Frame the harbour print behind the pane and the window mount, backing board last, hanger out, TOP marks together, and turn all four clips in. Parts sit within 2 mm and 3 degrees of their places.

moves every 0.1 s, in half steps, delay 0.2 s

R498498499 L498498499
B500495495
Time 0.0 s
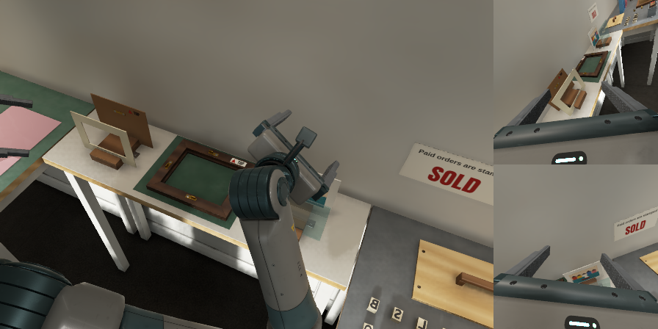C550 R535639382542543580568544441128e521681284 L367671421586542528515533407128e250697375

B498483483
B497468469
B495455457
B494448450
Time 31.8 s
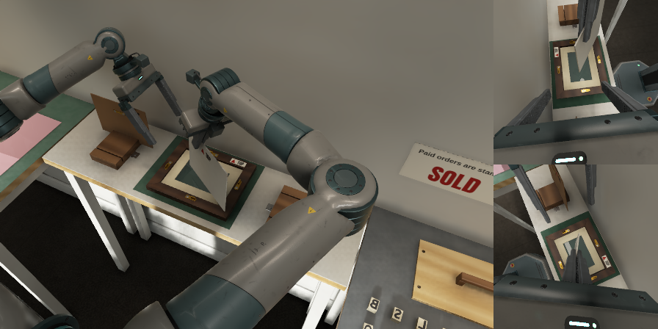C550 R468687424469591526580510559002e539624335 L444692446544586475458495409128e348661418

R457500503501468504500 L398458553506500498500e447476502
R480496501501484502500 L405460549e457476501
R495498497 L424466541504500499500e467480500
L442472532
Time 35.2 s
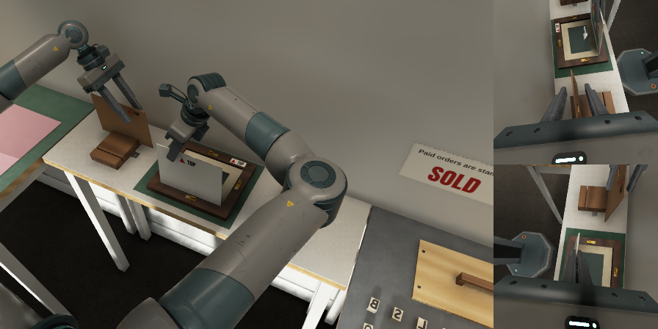C550 R453694418458591507542512590002e531633343 L419696460545587479458500409045e330660417

hold
hold
R499498496500500500540 L501498496500500500460
R499498496500500500540 L501498496500500500460
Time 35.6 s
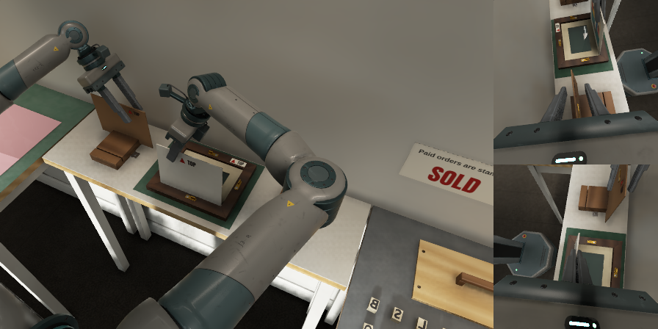C550 R453695418458591507542512590002e530633343 L419696460545587479458500409045e330660417

R499498498500500500540 L501498496500500500474
R501498498500500500540
R501498498500500500540
R501498498500500500540
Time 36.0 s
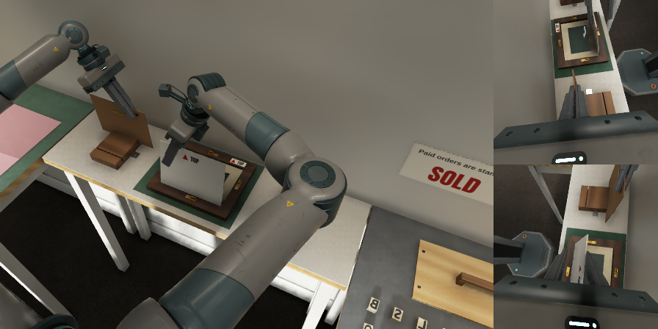C550 R453695418458591507542513590042e530633344 L419696460545586479458500409002e330660417

R501498498500500500540
R501498498502500499540
R499498496502500499540
R501498496500500500540
R501498498500500500532
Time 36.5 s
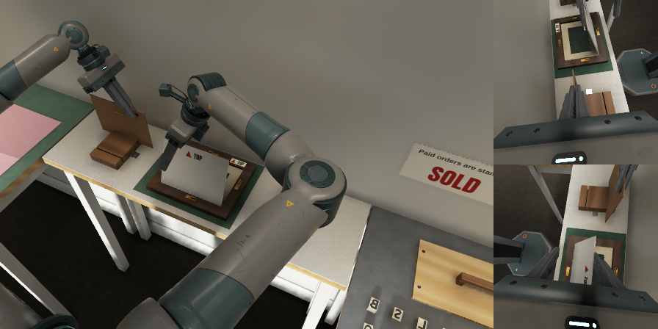C550 R453695418458591507542512590083e530633343 L419696460545586479458500409002e330660417

hold
R499498498
hold
R500500500
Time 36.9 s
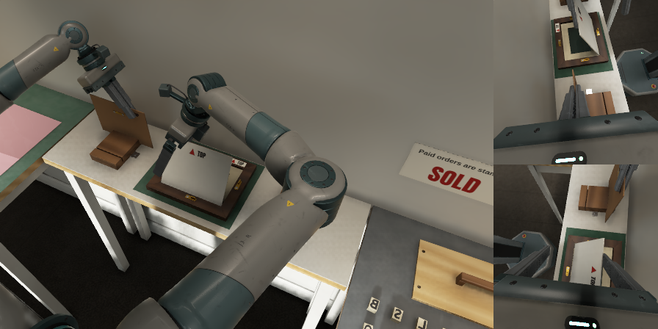C550 R453695418458591507542512590128e530633343 L419696460545587479458500409002e330660417

R506508507
R511518518
R516530529
R520540536
R520548538
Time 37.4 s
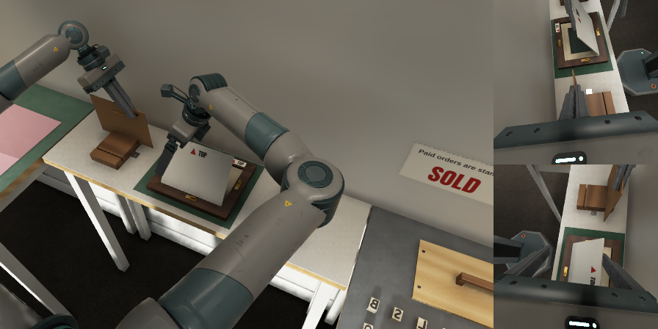C550 R454697421458591507542512590128e529635345 L419696460545587479458500409002e330660417

R520552536
R517554533
R516558529
R512556522
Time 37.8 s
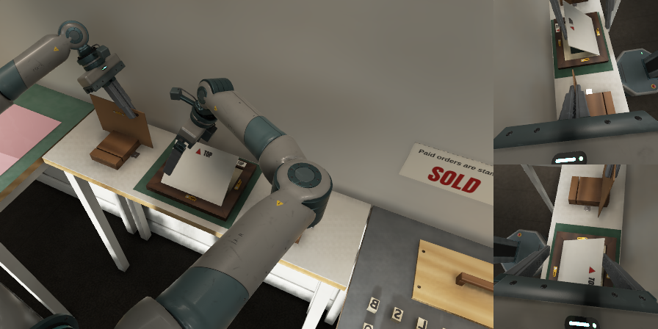C550 R457706428458591507542513590128e525640348 L419696460545586478458500409002e330660417

R508552516
R507544511
R504534507
R505522505
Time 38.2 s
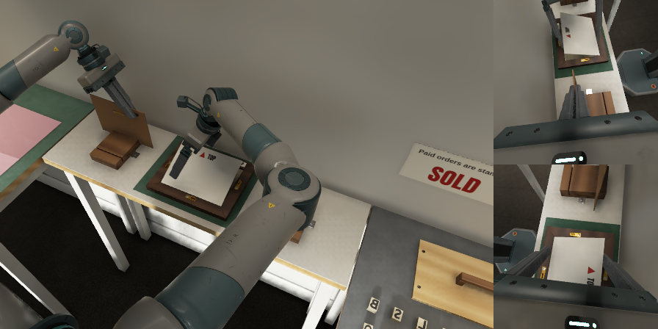C550 R459715432458591507542512590128e522645349 L419696460545586478458500409002e330660417

R505508505
R505500505
R503498503
R503498503
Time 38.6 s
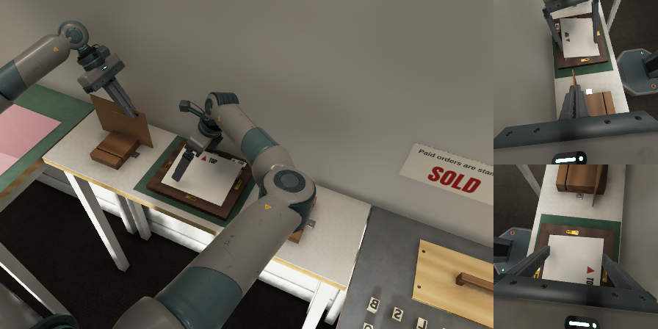C550 R460719433458591507542512590128e521648350 L419696460545586479458500409002e330660417

R503494503 L499494498
R502482501 L499478498
R503464497500502500500 L503460495
R516448490502508499500 L512440489
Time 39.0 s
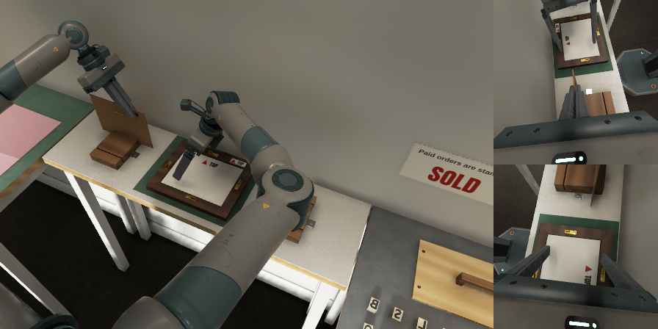C550 R460719434458591507542512590128e520648350 L419696460545586478458500409002e330660417

R534440481504520499500 L527432476501498502500
R564452467506536498500 L556450454499494502500
R587470454506548498500e591472421 L584474435496492501500
R602486447508556498500e596474407 L601496420494490502500
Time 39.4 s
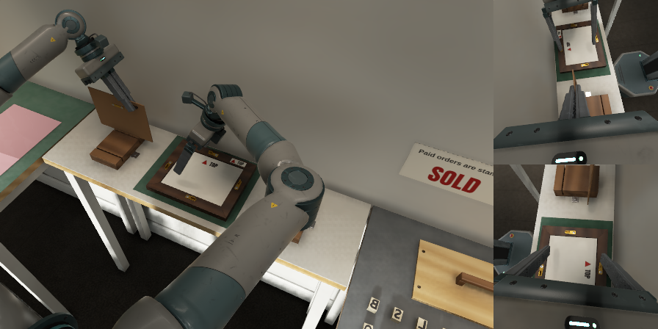C550 R464711433460591511548511587128e524643348 L422686458545587479459499409002e331657418

R608492445508560498500 L608504416494490502500
R608492445508562498500 L608506416494490502500
R608494445508562498500 L608506416494490502500e578524496
R608492445508562498500 L606504416494490502500
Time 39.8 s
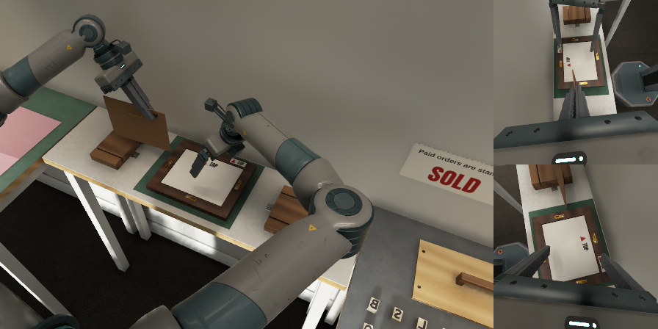C550 R481708425468590528575506566128e540638332 L439685445545587479464496407002e339658419

R609494443508560498500 L606504415494490502500
R609494443508560498500 L606502416494490502500
R609494443508560498500 L606502416494490502500
R601494445506556498500 L600502422494490502500
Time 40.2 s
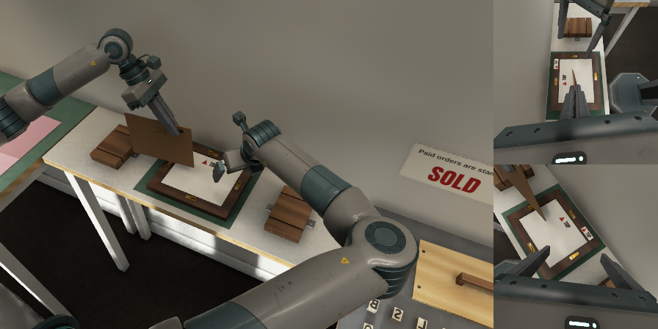C550 R503707414485589543595502530128e555636311 L461687429546586479471492405002e356662418

R591492452506552498500e525498436 L589504429494490502500
R570494461506540498500e517496452 L568502445496492499500
R549494473503530497500 L548502461498494499500
R527496485 L525500477
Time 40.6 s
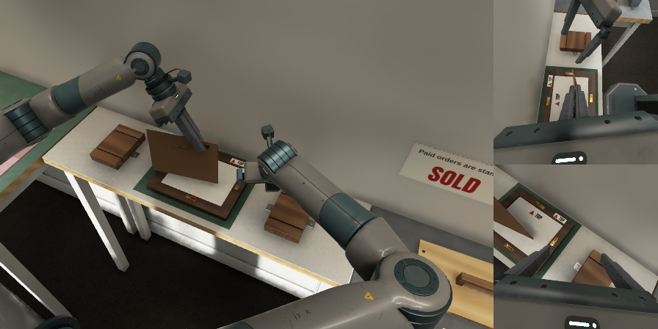C550 R518706406498587549600501502128e559636300 L476688418546586478476488404002e367663416

R511498493499508498500
hold
hold
hold
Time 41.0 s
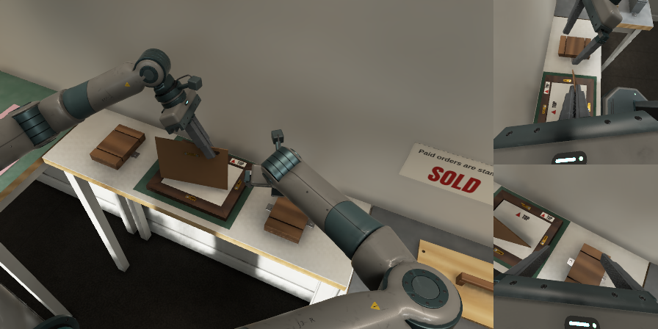C550 R524706404504587550600500491128e560635296 L481688414547586478478488403002e372663415

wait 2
R496496499
R494496502 L494496502
L492496502
hold
L496498499
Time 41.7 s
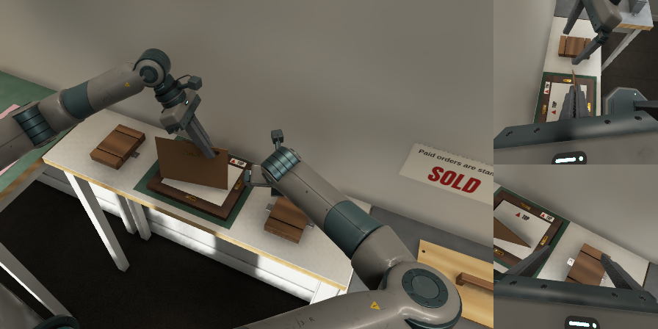C550 R523706404504587550600500491128e560635296 L481688415547586478478488403002e372663415

hold
hold
R498498499500500500460 L498508499
R498498499500500500460 L498520499
R496498499500500500460 L498528499
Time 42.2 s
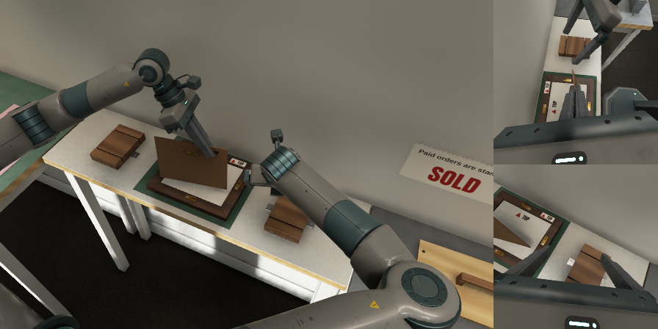C550 R523706404504587550600500491127e560635296 L481688415547586478478488403002e372663415

R496498499500500500460 L497528497
R496498499500500500460 L495518487500508500500
R498498499500500500460 L492508475500516500500
R498496499500500500466 L487500466500524500500
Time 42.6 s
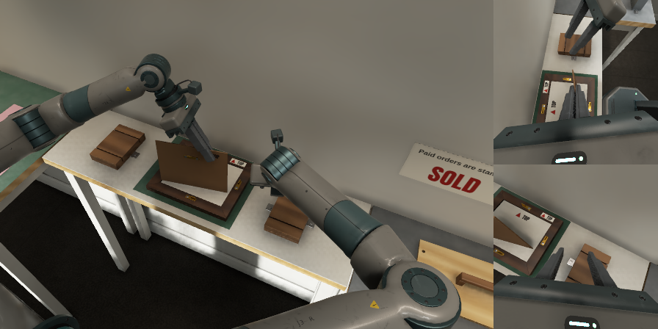C550 R523706404504587550600500491035e560635296 L481693414547586478477488403002e371666414

L487498464500526500500
L485498467500522500500e512506497
R498498499 L487498472498518501500
L491498480498512501500
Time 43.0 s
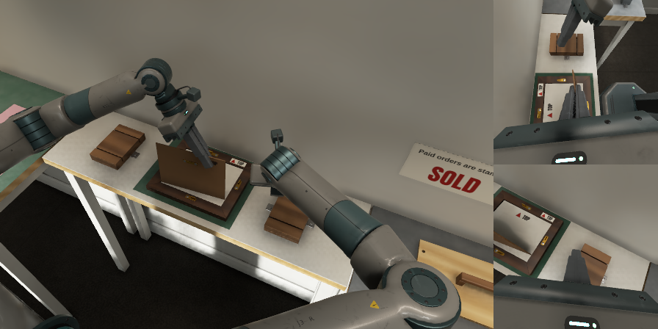C550 R523706404504587550600500491000e560635296 L479694410544586473466488407002e371666414

hold
hold
L495496497
hold
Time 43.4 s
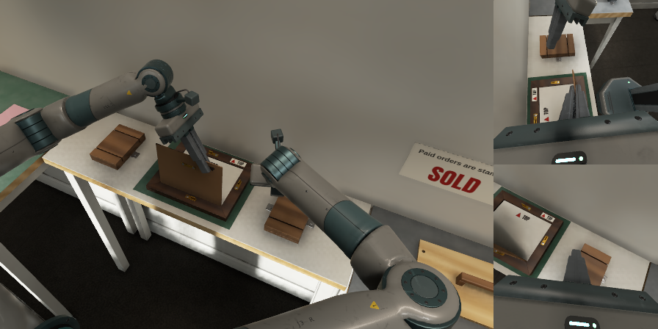C550 R523706404504587550600500491000e560635296 L478694406541586469458487410002e372667414

hold
hold
L498498499500500500540
L498500499500500500540
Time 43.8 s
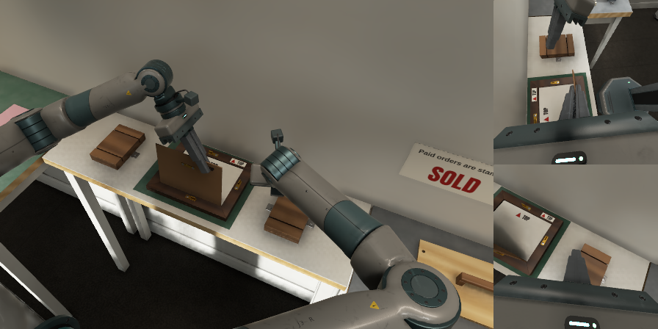C550 R523706404504587550600500491000e560635296 L478694406541586469458488410002e372667414

L498500499500500500540
L498500499500500500540
L498498499500500500540
L498498499500500500540
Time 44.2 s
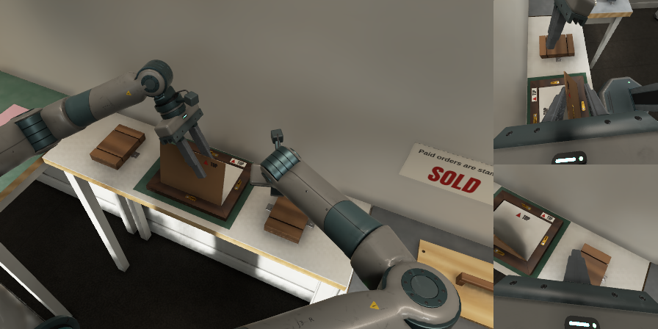C550 R523706404504587550600500491000e560635296 L478694406541586469458488410053e372667414

L496498499500500500535
hold
hold
L498498501
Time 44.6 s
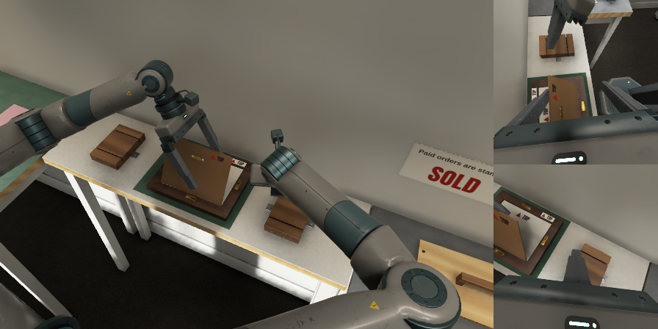C550 R523706404504587550600500491000e560635296 L478694406541586469458487410128e372667414

L499500502
L503508512
L507518521
L514530531
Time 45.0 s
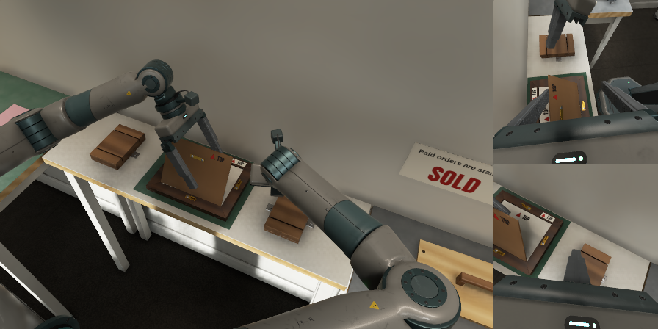C550 R523706404504587550600500491000e560635296 L478694406541586469458487410128e372667414

L516540537
L516548539
L516552537
L513556534
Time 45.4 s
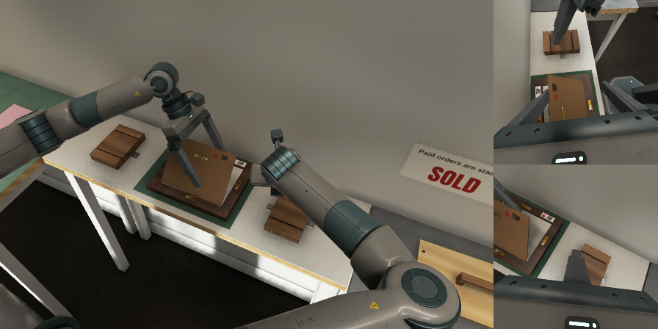C550 R523706404504587550600500491000e560635296 L481700412541586469458487410128e374668413

L512558530
L510556524
L506552517
L503546512
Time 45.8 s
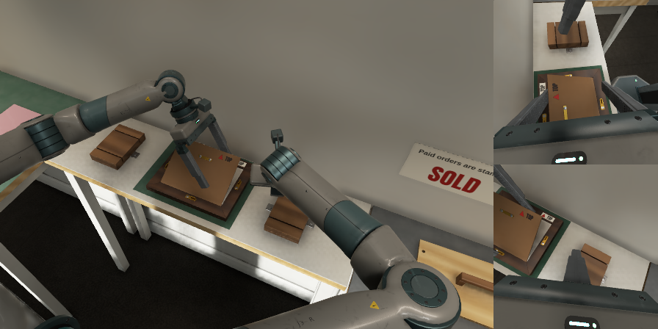C550 R523706404504587550600500491000e560635296 L484711419541586469458487410128e378671411

L502536508
L500522506
L501508504
L502500506
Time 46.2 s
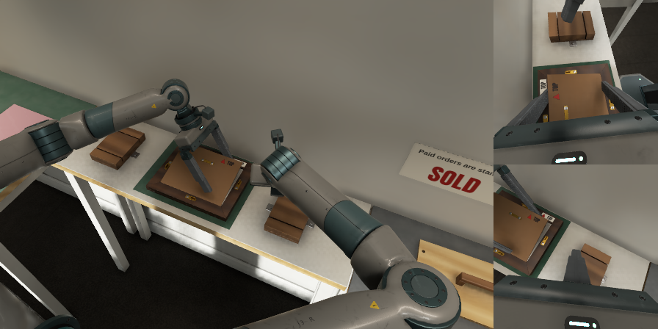C550 R523706404504587550600500491000e560635296 L485718421541586469458487410128e379673410

L502498506
hold
L499494504
L499482502
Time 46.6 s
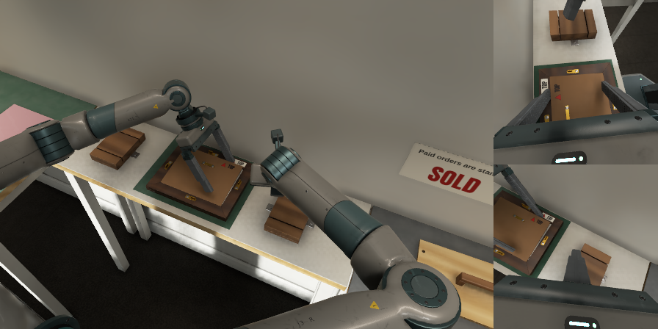C550 R523706404504587550600500491000e560635296 L485719422541586469458487410128e380673409

L498468501
L493452498503496497500
L484448496505492495500
L471466491508484492500
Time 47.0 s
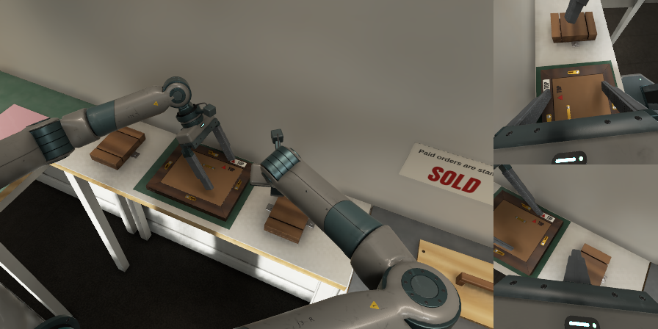C550 R523706404504587550600500491000e560635296 L485715422542586470459488410128e379671410

L460490488511478487500e421544500
L459506484512476484500e420552494
L465510486509480487500
L479506489506488490500
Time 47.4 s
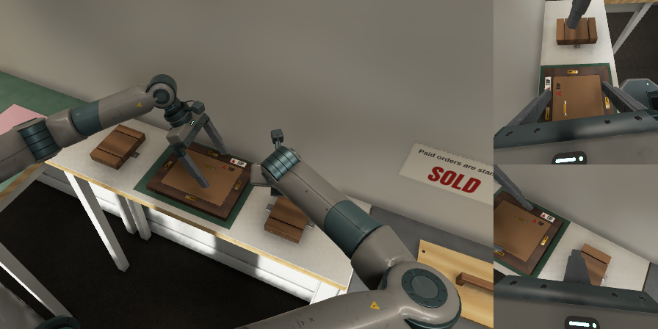C550 R523706404504587550600500491000e560635296 L481711421549585479467495406128e371673412

hold
hold
hold
hold
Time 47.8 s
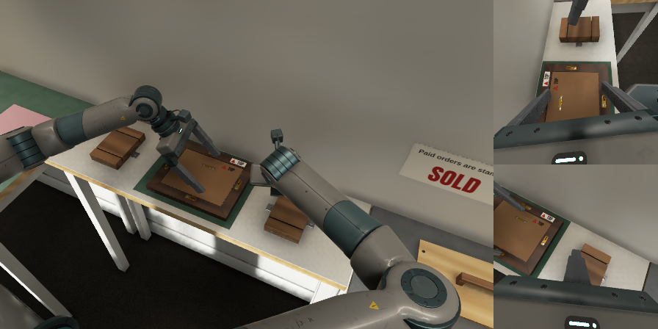C550 R523706404504587550600500491000e560635296 L478712420554583486474500403128e361679410

R486502508 L498504499500500500460
R474508519 L498514499500500500460
R455518534 L498524499500500500460
R442524548 L496530501500500500460
R428530558e463522586 L498530499500500500460
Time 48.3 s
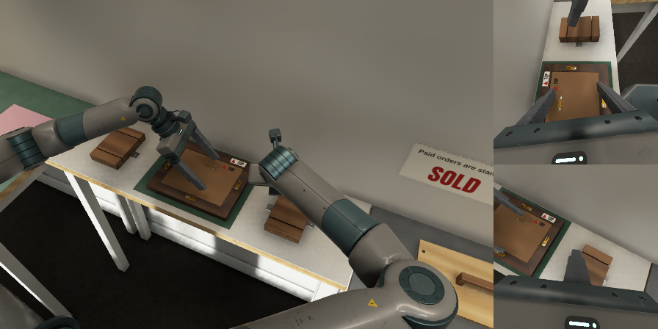C550 R522707405504587550600500491000e560636298 L478713420554583486474500403090e361680410

R425532561e457522590 L498528499500500500460
R433534553 L498526499500500500460
R450536538 L498526499
R470536520 L498524499
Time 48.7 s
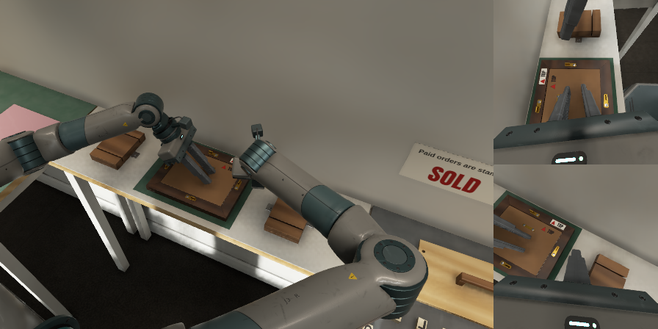C550 R511712415504587549600500491000e554639311 L478719420554583485474500403012e361682409

R486534510 L499520496
R485522512
R476512519
R467504517
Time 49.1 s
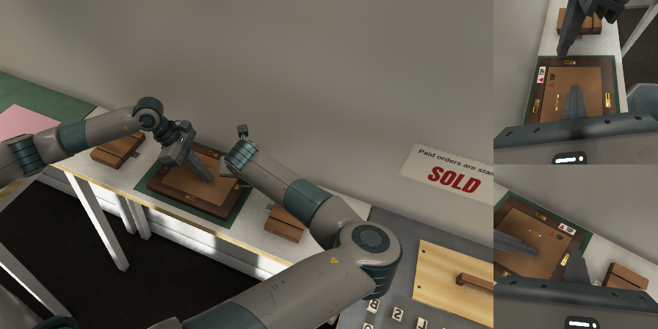C550 R504718420504587549600500491000e550644318 L478721420555582486474500403000e360684408

R467500509 L497520497
R465498501
R464498495
R465498486e496498507
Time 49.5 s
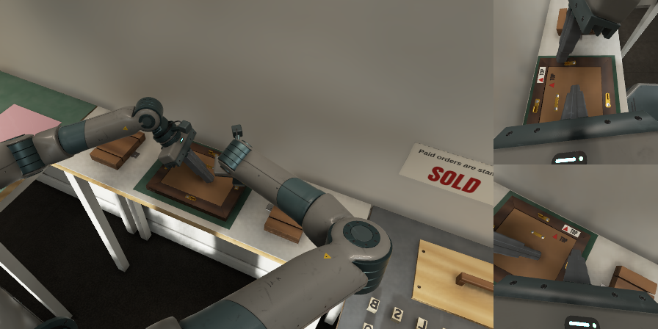C550 R501720422505587549600500491000e547646322 L478721420555582486474501403000e360684408

R470498479
R478500479
R485500481
hold
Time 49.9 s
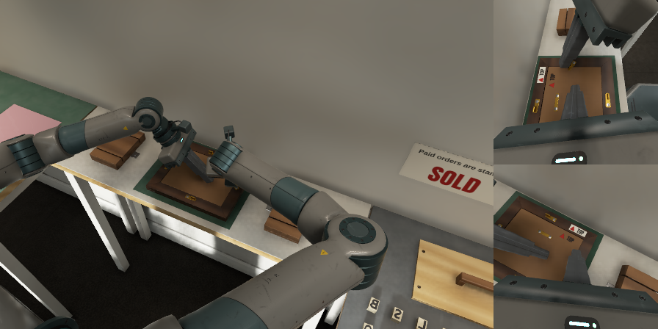C550 R495720420505586550600500491000e546646323 L478721420555582486474500403000e360684408

hold
hold
hold
R494500493
